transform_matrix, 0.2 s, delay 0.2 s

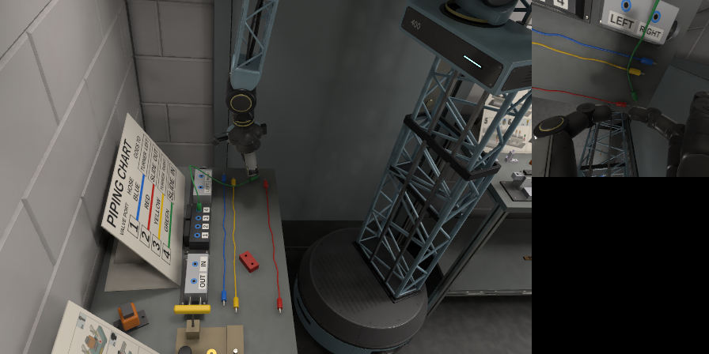R 580 -138 118, -15 -4 -99, -10 -99 6, 24, tips 0 -25 158, 30 119 162, 0 22 160, -30 125 157. Camera 958 721 955, -34 -65 -68, -92 38 9
matrix: 0.984 -0.103 -0.146 0.580 -0.110 -0.993 -0.041 -0.138 -0.141 0.056 -0.988 0.118; gripper: 0.024; thumb: 0.000 -0.025 0.158; index: 0.030 0.119 0.162; middle: 0.000 0.022 0.160; ring: -0.030 0.125 0.157

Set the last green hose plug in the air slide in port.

matrix: 0.882 0.208 -0.423 0.541 0.183 -0.978 -0.098 -0.178 -0.434 0.009 -0.901 0.082; thumb: 0.000 -0.024 0.158; index: 0.030 0.125 0.157; ring: -0.030 0.124 0.157
